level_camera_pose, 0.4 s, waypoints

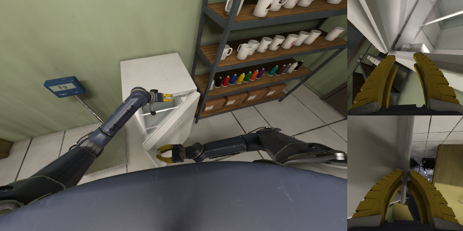R -91 717 182, -92 38 5, -5 1 -100, 9. L -41 602 528, 59 62 51, -81 48 35, 43. Camera 1471, 0 84 54, 100 0 0
R477679295408538505495501400009 L490650382559562551419548535043

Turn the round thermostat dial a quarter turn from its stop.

R460679308409537520478500402000 L481631384559562551420548535108
